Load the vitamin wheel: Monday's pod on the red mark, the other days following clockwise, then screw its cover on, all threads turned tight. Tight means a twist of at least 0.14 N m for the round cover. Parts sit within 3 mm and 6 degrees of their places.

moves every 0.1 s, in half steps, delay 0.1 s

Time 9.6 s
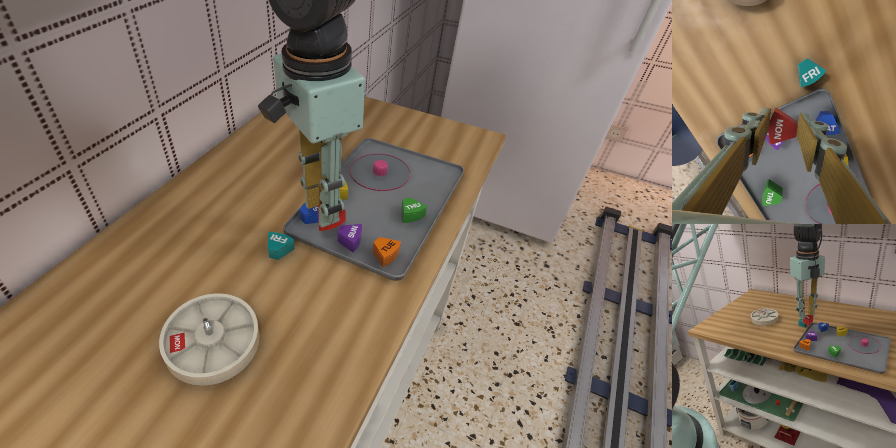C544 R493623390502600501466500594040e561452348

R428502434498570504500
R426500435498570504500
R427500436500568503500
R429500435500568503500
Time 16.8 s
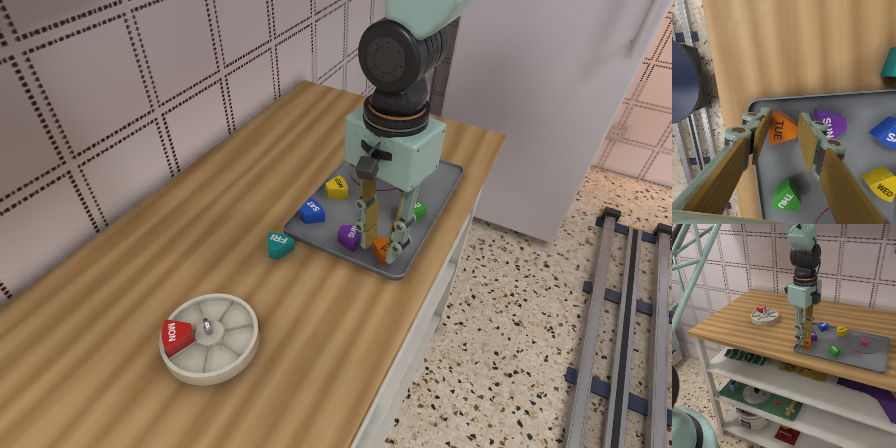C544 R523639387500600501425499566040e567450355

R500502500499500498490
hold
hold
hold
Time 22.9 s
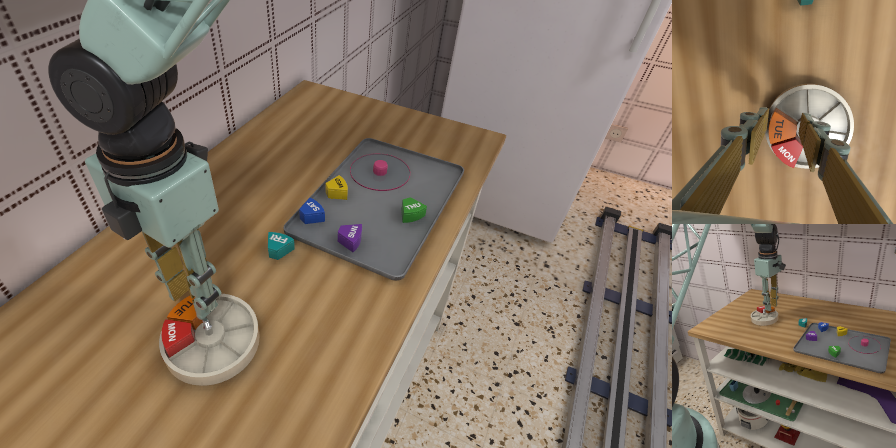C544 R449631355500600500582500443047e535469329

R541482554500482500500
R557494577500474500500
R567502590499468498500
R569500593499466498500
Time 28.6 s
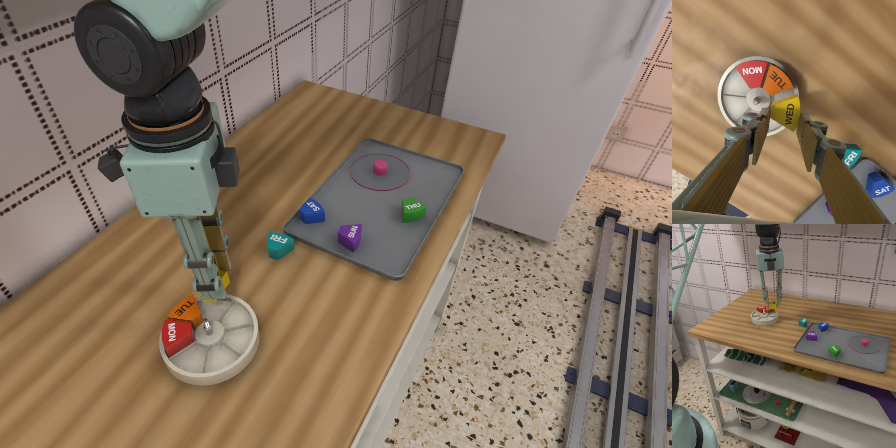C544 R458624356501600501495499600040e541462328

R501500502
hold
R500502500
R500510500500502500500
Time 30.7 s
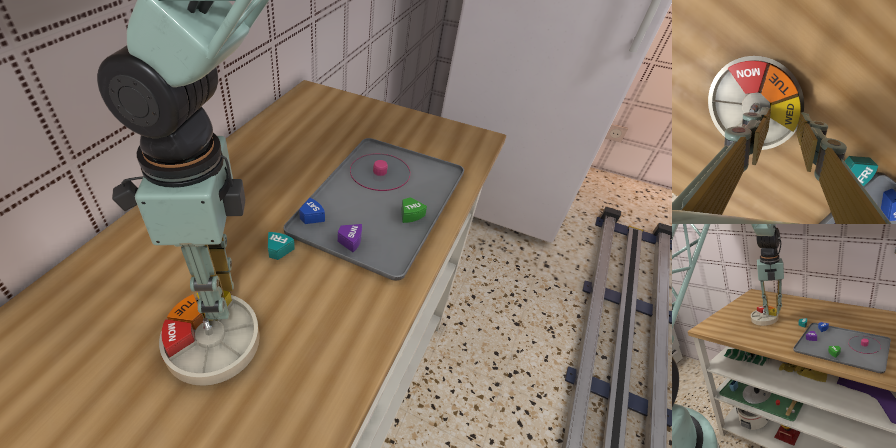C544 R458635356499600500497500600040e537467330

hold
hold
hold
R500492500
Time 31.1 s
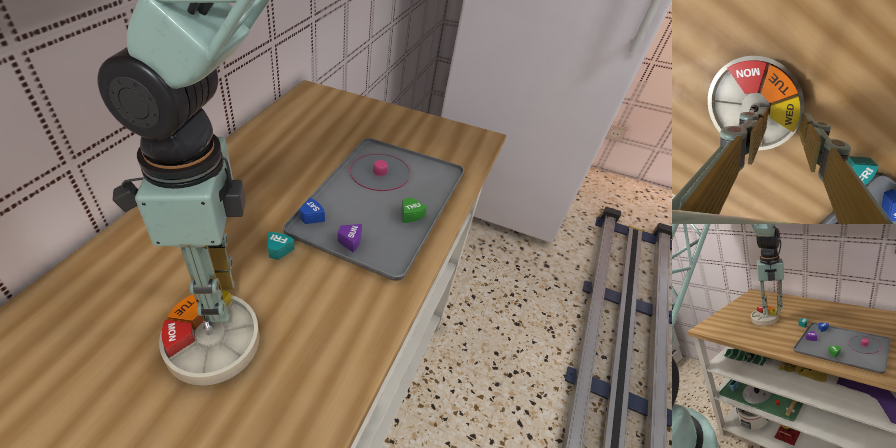C544 R458636356500600500497500600047e537467330

R500482500
R503470505500504500507
R511466509499512498500
R526472519499524498500
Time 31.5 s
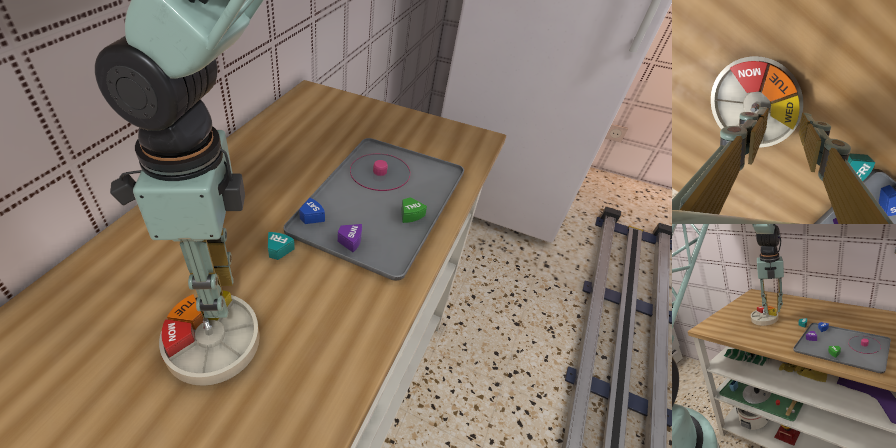C544 R459631357499600500499500600053e540464330

R542484531500542500500
R559496544500558500500
R569500552499568498500
R572498552499570498500
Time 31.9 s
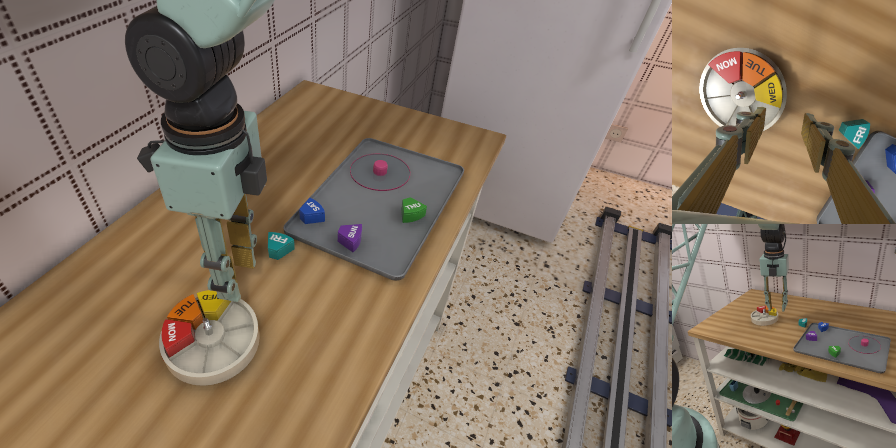C544 R469629364499600500533500594054e547459335

R572498552500570497500
R572500552500570497500
R570500553500572497500
R574500555500572497500
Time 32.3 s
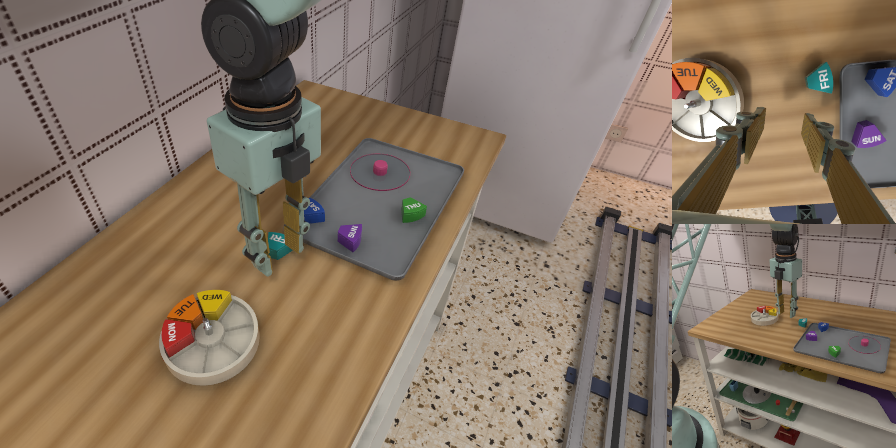C544 R484628375499600499577501564054e555454343

R573500554500570497500
R573500554500570497500
R570500553500572497500
R573500554500572497500
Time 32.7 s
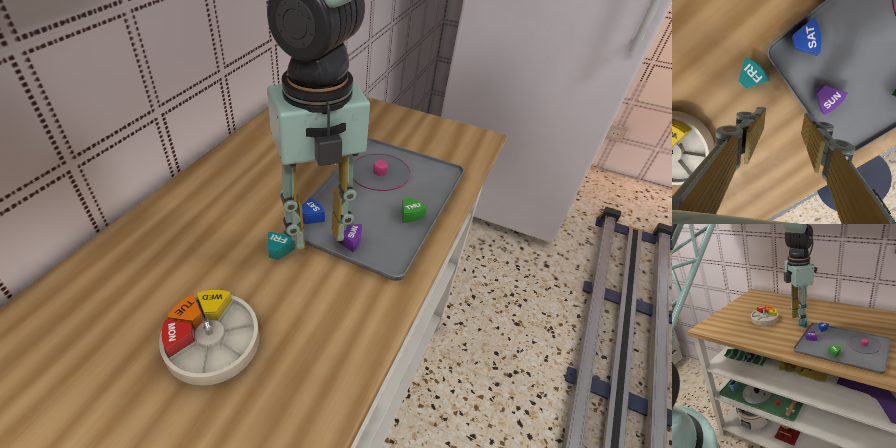C544 R499628387499600499599501516054e563451350

R573500554500570497500
R572500552500570497500
R570500553502570496500
R572500552502570496500
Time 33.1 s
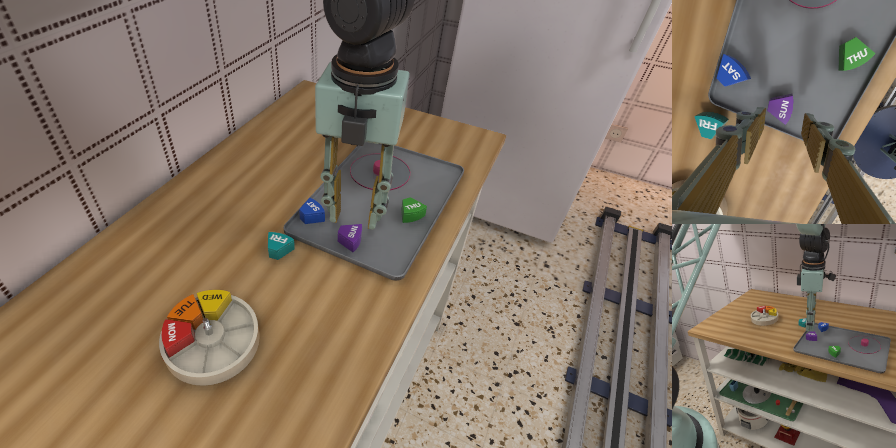C544 R514629399499600499593501463054e572448358

R573502554500572497500
R570506553500570497500
R568514550500566497500
R556518541500556497500
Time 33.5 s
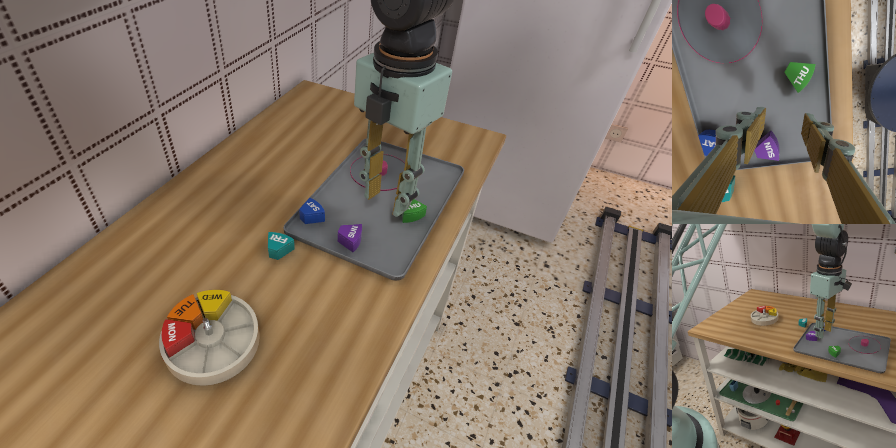C544 R530629410499600499562500421054e580447366

R541516530503540498500
R523510518503524498500
R509504506
hold
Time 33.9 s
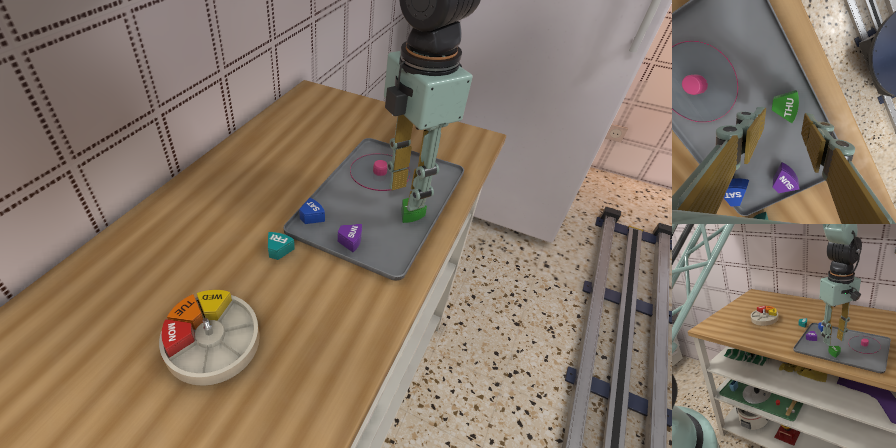C544 R537632416499600500538500408054e582448370

hold
hold
R500510500
R499520498
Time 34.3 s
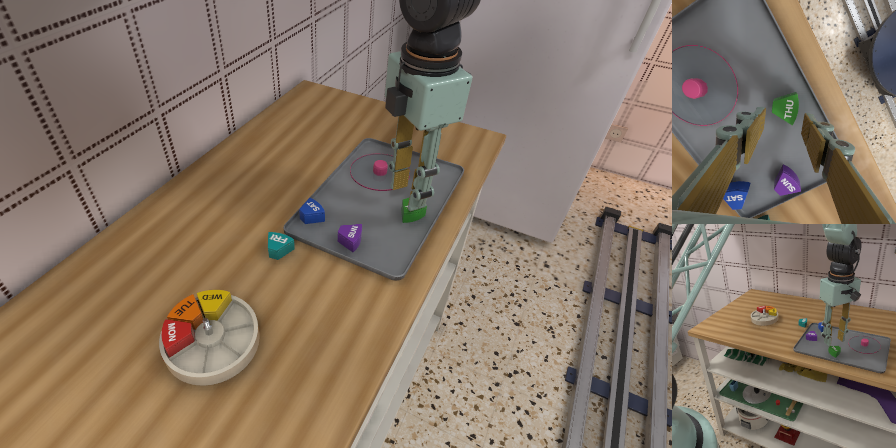C544 R537632416500600500539500408054e582449370

R499526498
R500524500
R500520500
R500518500500500500460
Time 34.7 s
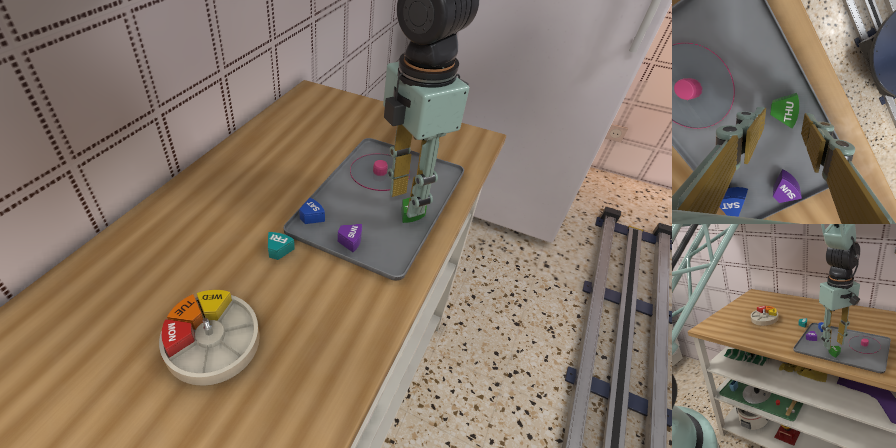C544 R537637416500600500539500408054e579452372

R500510500500500500460
R500504500500500500460
hold
R500500500500500500460
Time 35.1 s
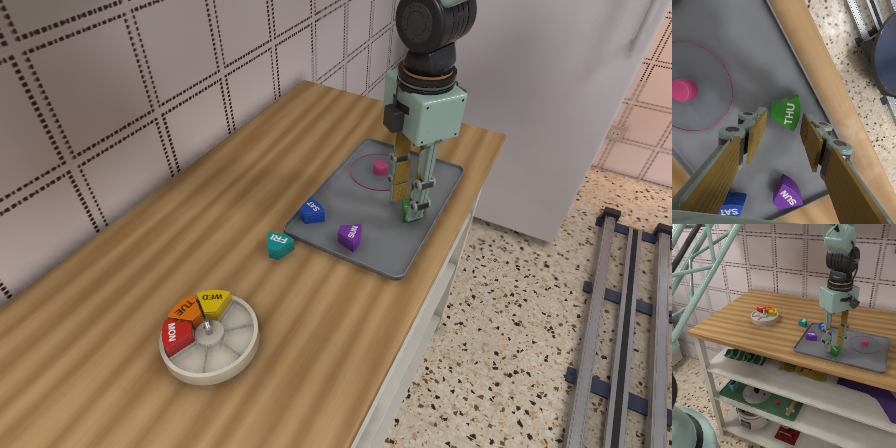C544 R537639416500600500539500408041e579453373

R500500500500500500490
R500500500500500500490
R500500500500500500490
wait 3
R500486500
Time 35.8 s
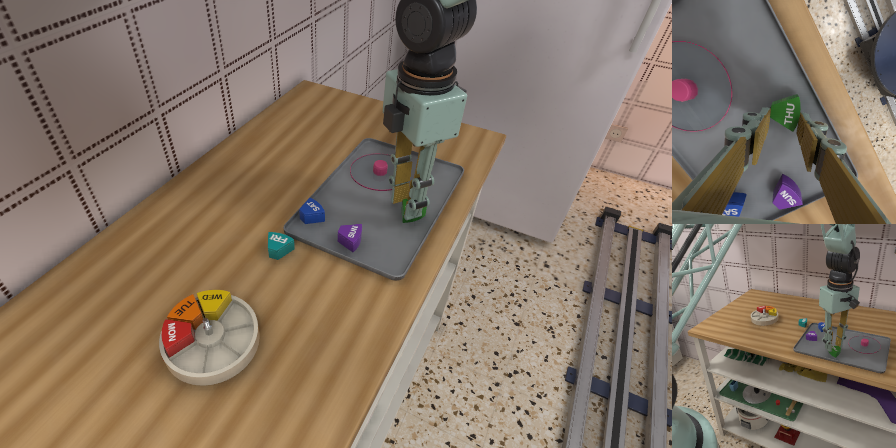C544 R537639416500600500539500408040e579453373

R499472498
R495452493500496500500
R485444486500488500500
R461442466499470498500
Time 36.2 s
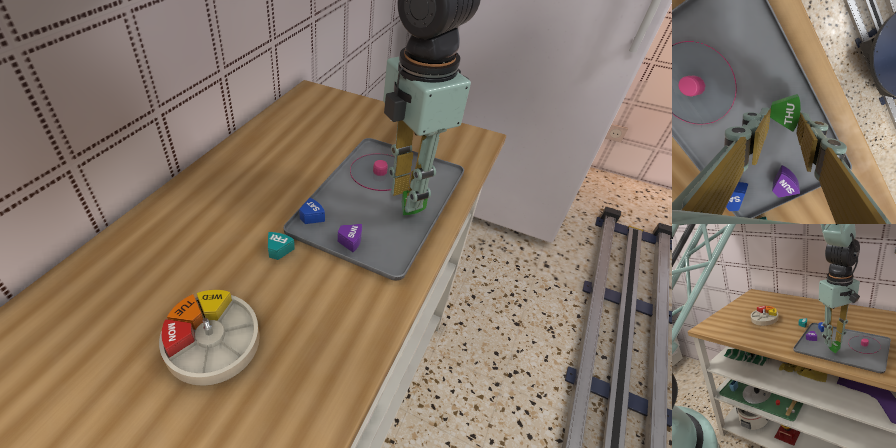C544 R536631414499600500542501409040e582447368

R438452444499454498500
R418472426499440498500
R409490417500434500500
R405500418498430501500
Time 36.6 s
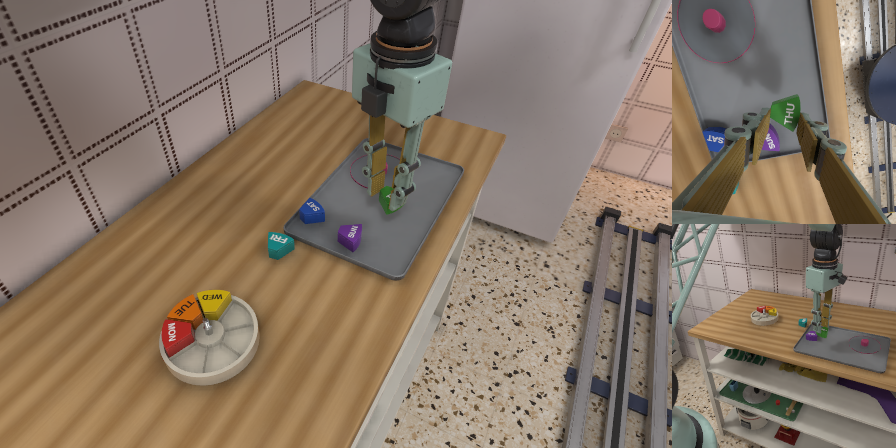C544 R520623400501600501575500434040e575444355

R405502415497430502500
R407500414497430502500
R407502414497430502500
R405500415497430502500
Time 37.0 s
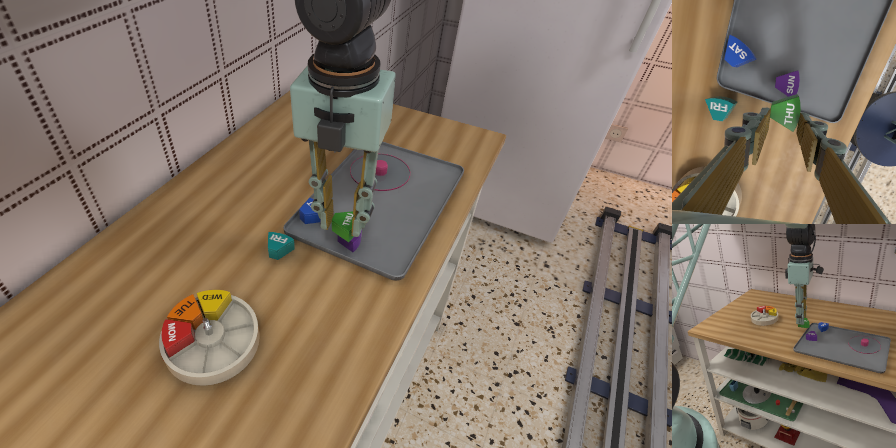C544 R500624382502600501598499480040e564447344

R405500415497428502500
R405502415497430502500
R405502415495430503500
R407504419495432503500
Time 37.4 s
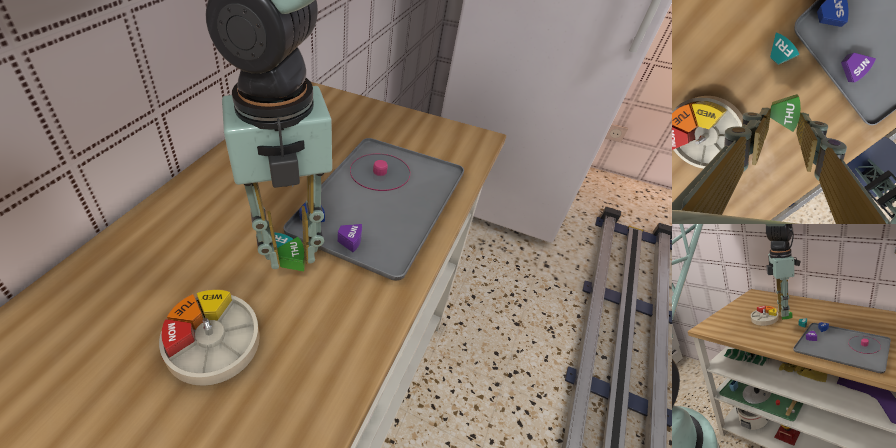C544 R480624364502600501595498533040e553452333

R417506424498438504500
R434506442498452504500
R458504461498468504500
R478502483496484505500
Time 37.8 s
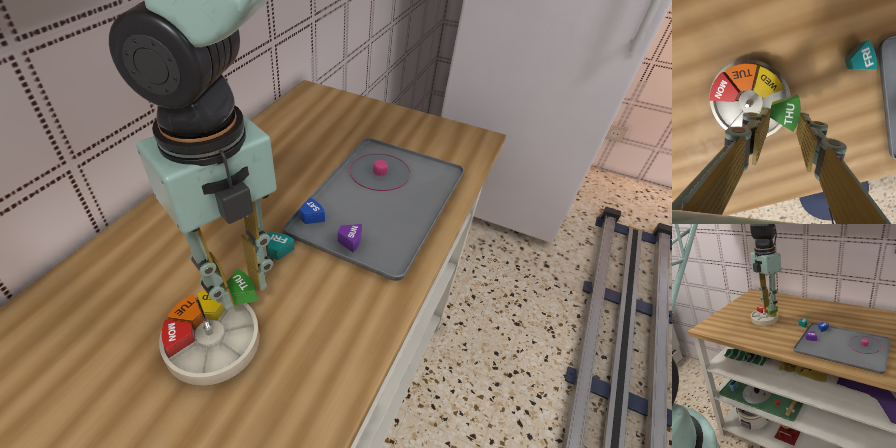C544 R466624351502600501576498564040e545457325

R494500495
hold
hold
R500512500500502500500
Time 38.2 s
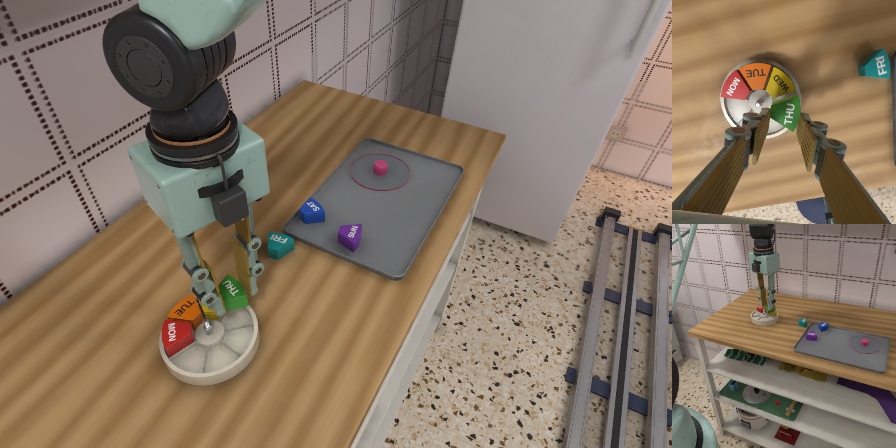C544 R465624350500600500575500566040e545456325

R499524498500504500500
R497534500
R499532498500502500500
R500530500
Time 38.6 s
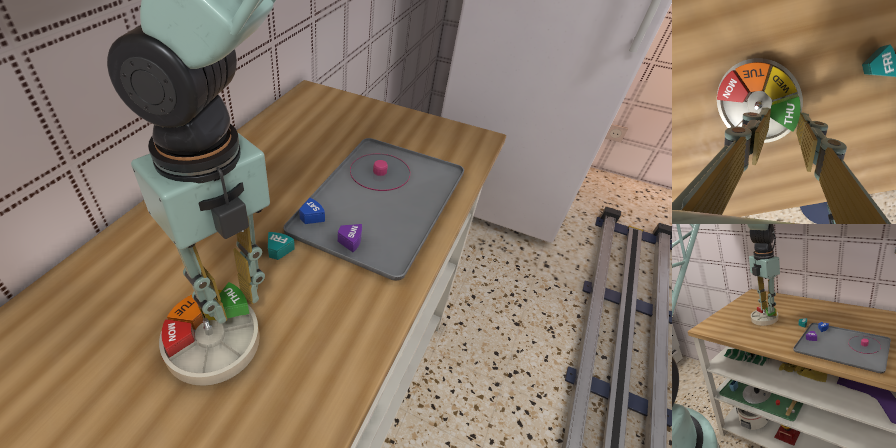C544 R465630350500600500576500564040e542460326

R500524500
R500516500
R500512500
R500510500
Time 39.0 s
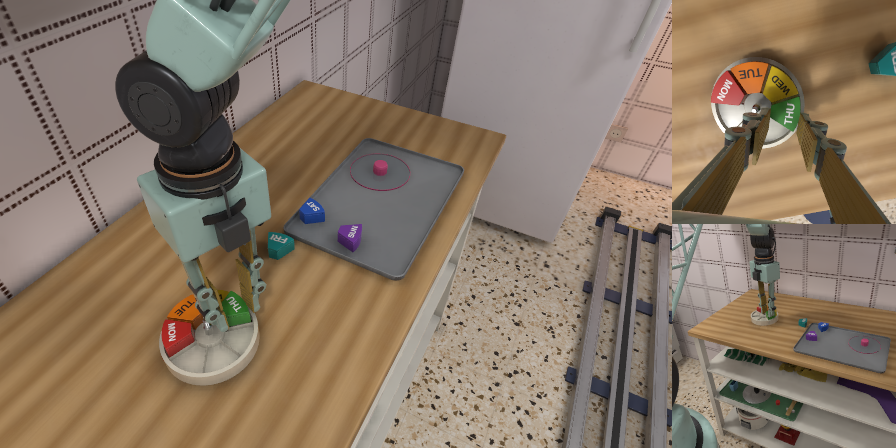C544 R465634350500600500577500564040e541462327

R500510500
hold
hold
hold
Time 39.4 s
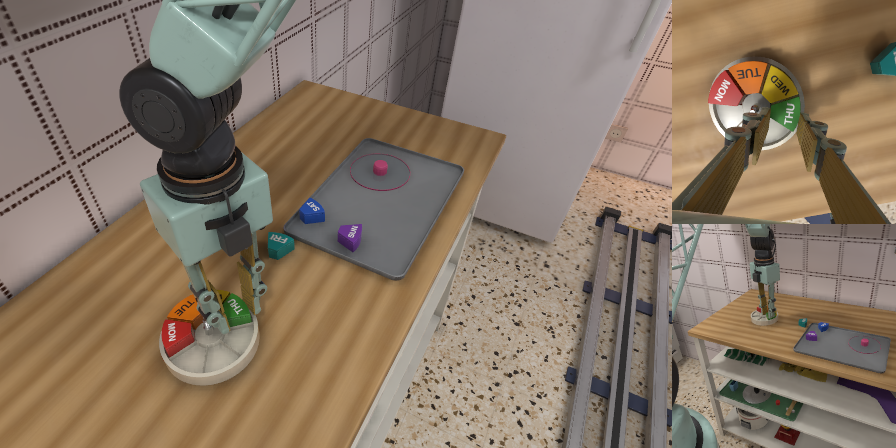C544 R465635350500600500577500564040e540462327

R500500500
hold
hold
hold
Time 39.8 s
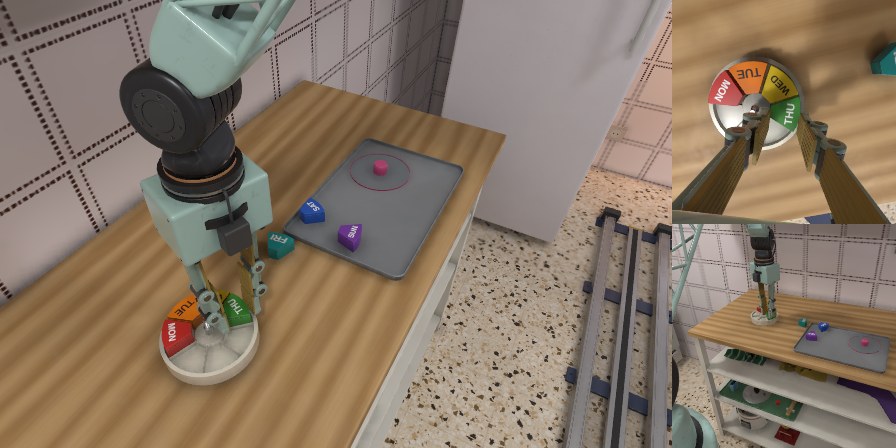C544 R465635350500600500577500564040e540462327

R500500500500500500510
R500500500500500500506
hold
hold
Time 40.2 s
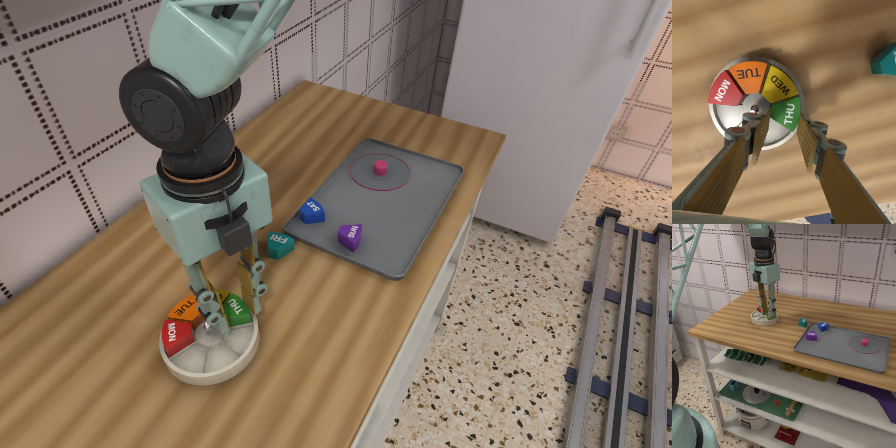C544 R465635350500600500577500564046e540462327

R500496500
R500486500
R501476504500498500507
R503466515500494500500
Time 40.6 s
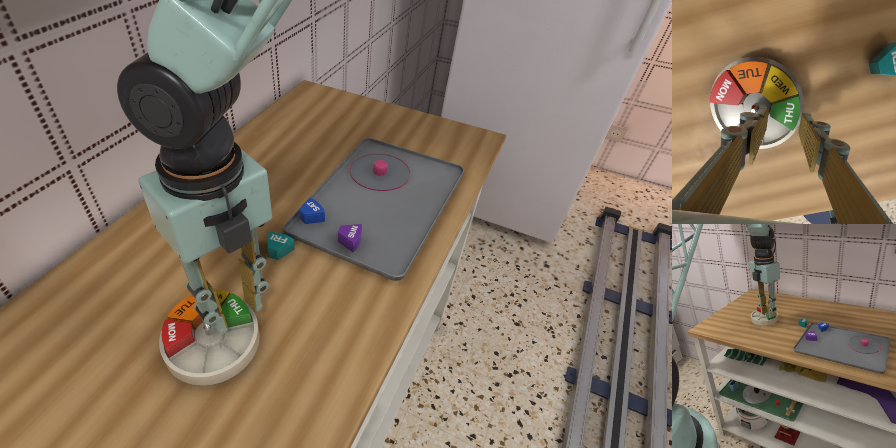C544 R465633350500600500576500565048e541461327

R510468535500488500500
R521480564500478500500
R531496591500470500500
R538504608499464498500
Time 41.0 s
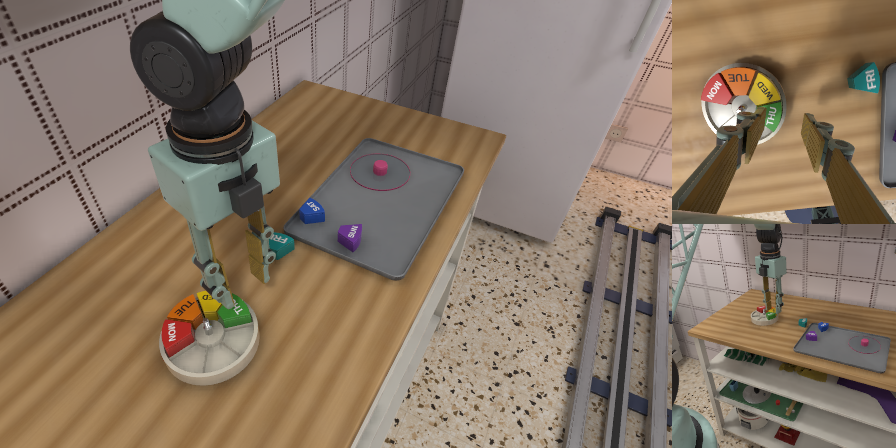C544 R469628363500600500566500576053e546459333

R540506614500460500500
R539512613502460499500
R534516599502466499500
R525516573503476500500
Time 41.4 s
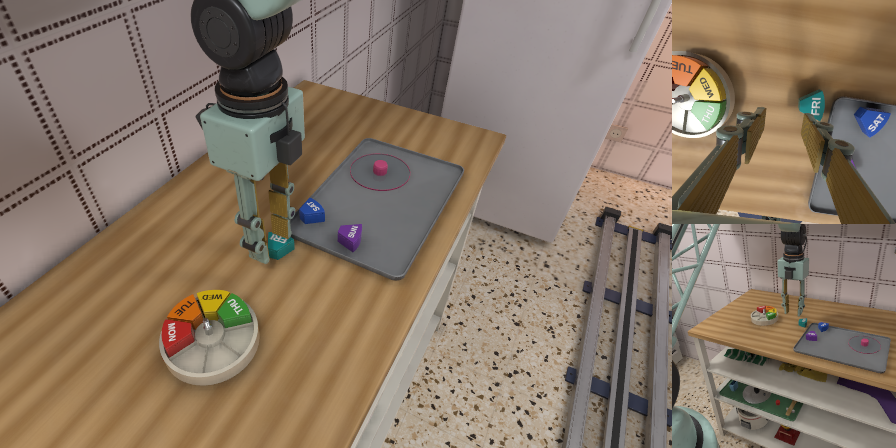C544 R477631386500600498542502591053e550462348

R515512546504486499500
R507506517504494499500
hold
hold
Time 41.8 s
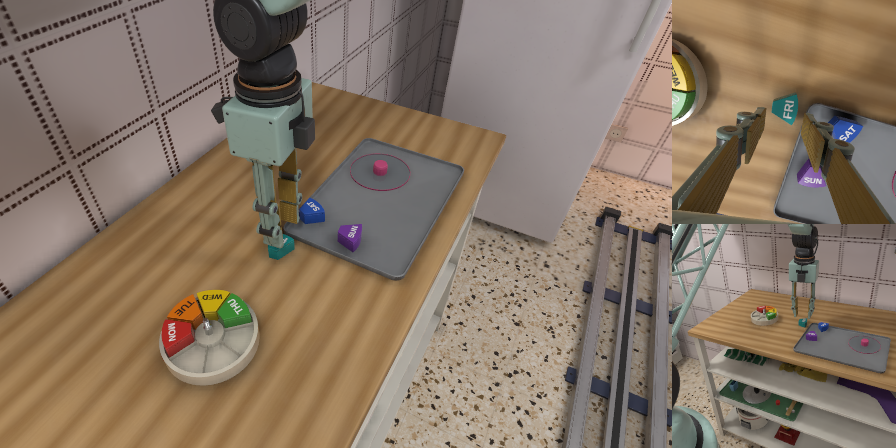C544 R479632392500600499535501594053e551463352

hold
R500512500
R500522500
R500532500
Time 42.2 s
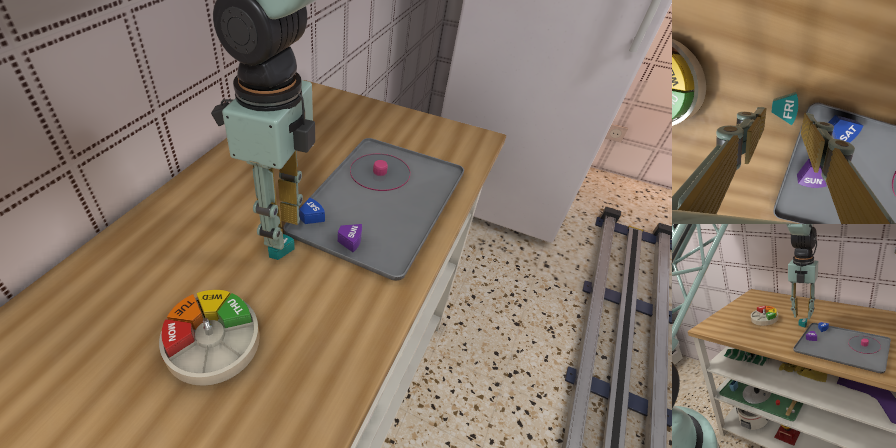C544 R479635392500600500536500593053e550464352

R500530500
R500524500
R500518500500500500460
R500510500500500500460
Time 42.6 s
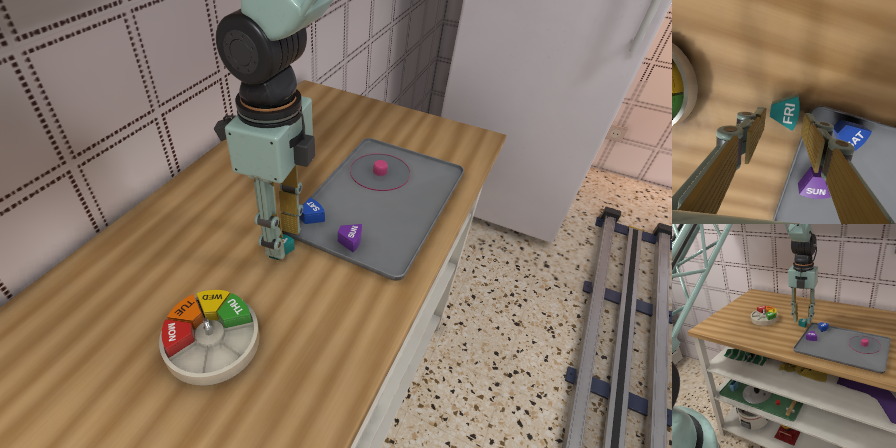C544 R479640392500600500536500593053e547467353

R500504500500500500460
hold
R500500500501500502460
R500500500501500502490
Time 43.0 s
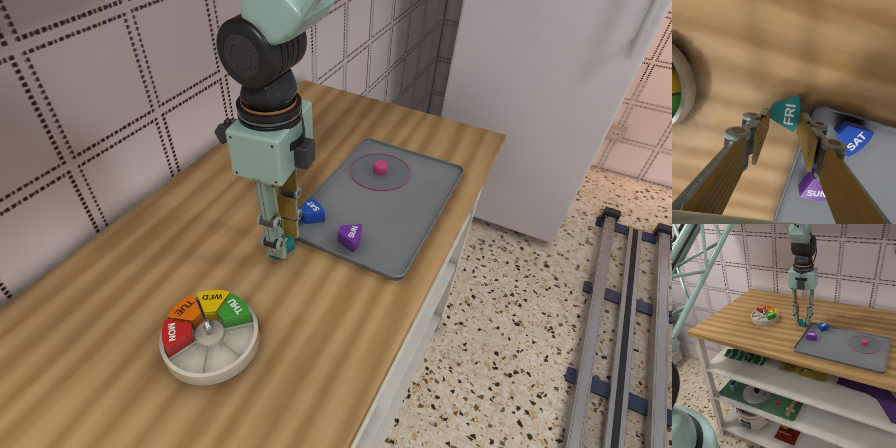C544 R479640392500600500536500593040e547467353

R500500500500500500490
R500500500500500500490
hold
R500500500500500500500
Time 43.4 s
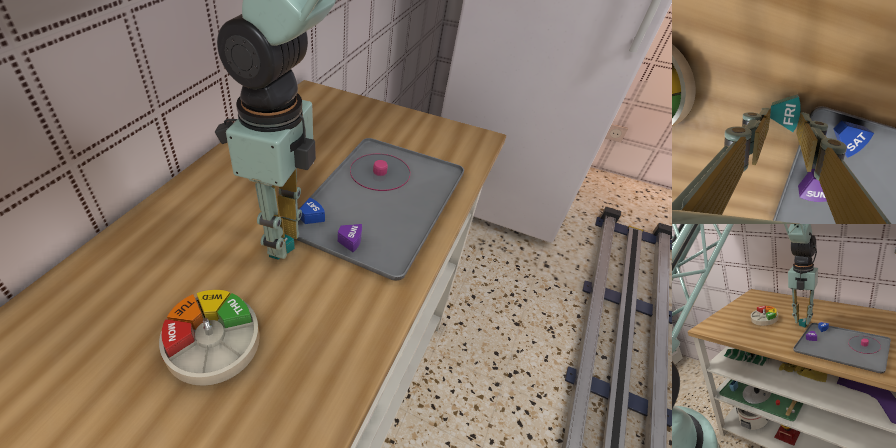C544 R479640392500600500536500593040e547467353

hold
hold
hold
R500488500
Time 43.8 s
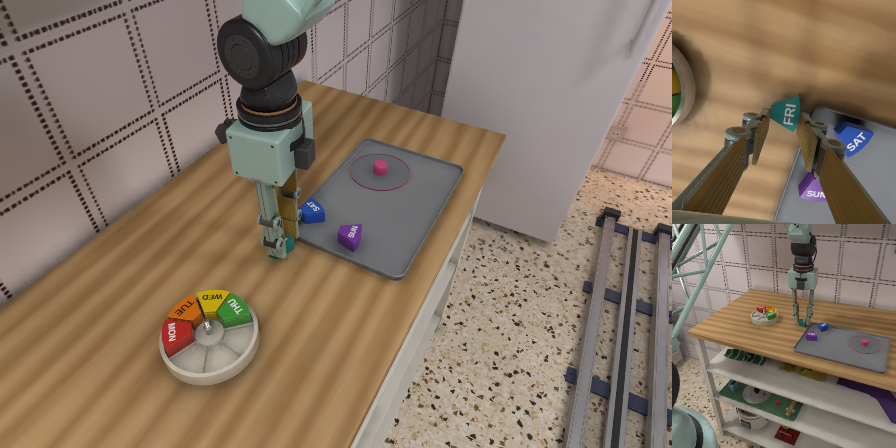C544 R479640392500600500536500593040e547467353

R499472498
R500452493500506500500
R496440483500514500500
R489438461499530498500
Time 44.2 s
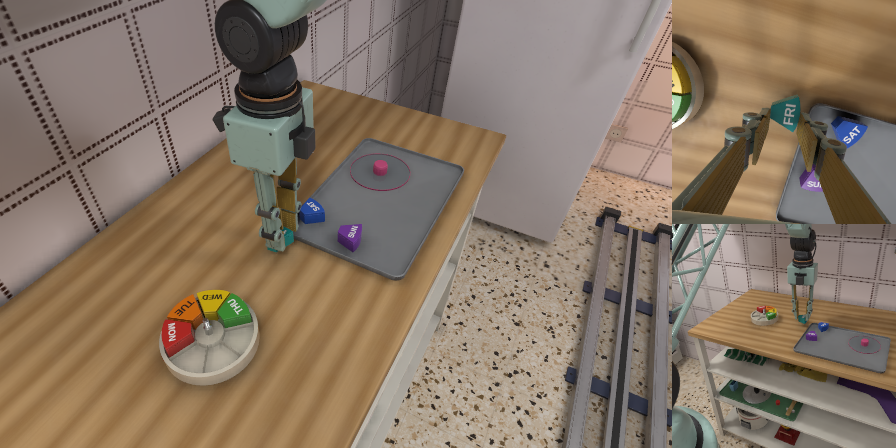C544 R479632390499600500540500592040e551462350

R483446438499546498500
R476468421499560498500
R474486413499566498500
R473498411499568498500
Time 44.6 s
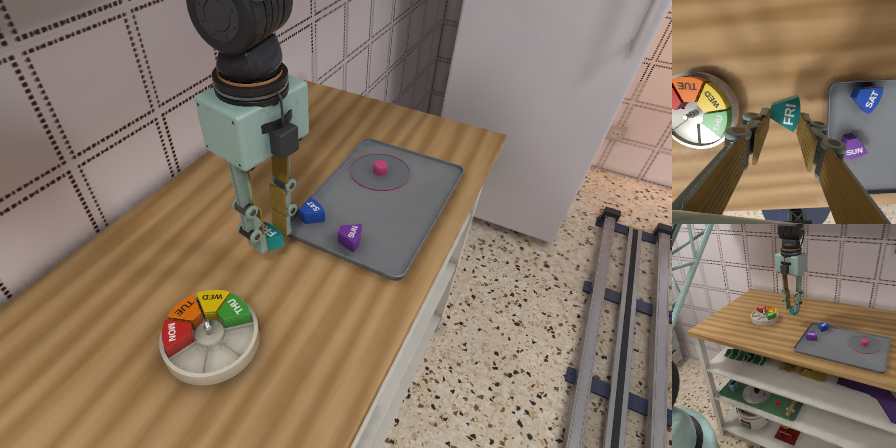C544 R474624375500600501574500568040e551456339

R476498411497568500500
R477500413498568501500
R476502411497568502500
R476502414497566502500
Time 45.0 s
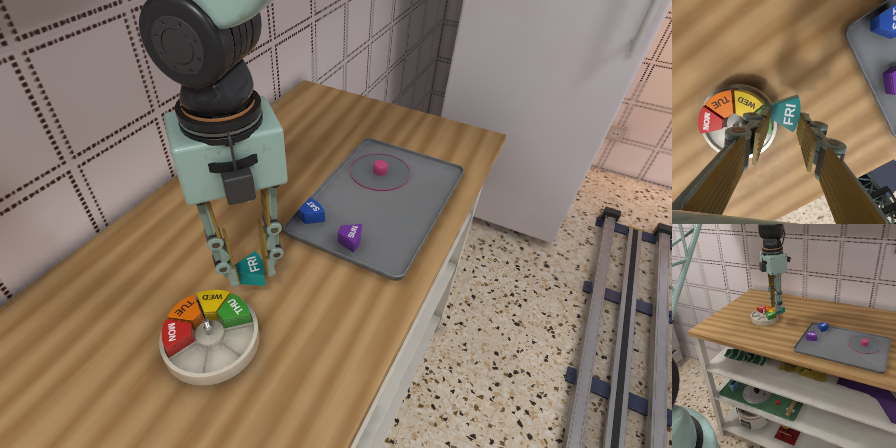C544 R469624356500600501597500523040e548455328

R476502419497564500500
R482504434497550500500
R486504453497534500500
R493502476497520502500
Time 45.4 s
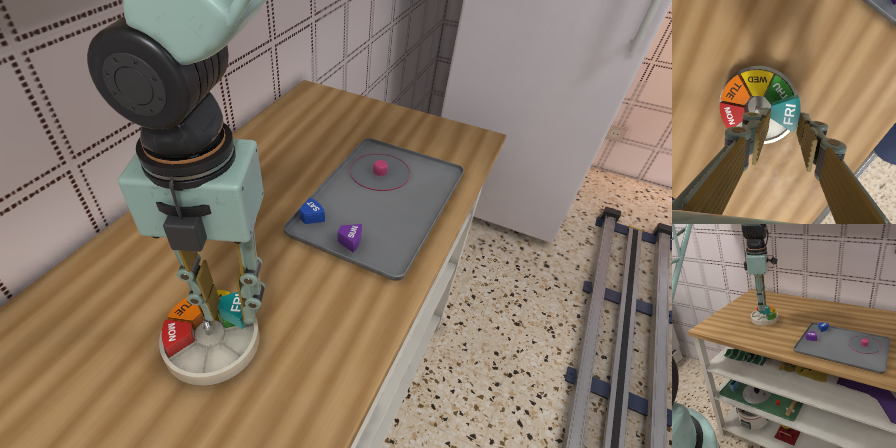C544 R466624342501600501599499486040e545455320

R497500492
hold
hold
R502512499
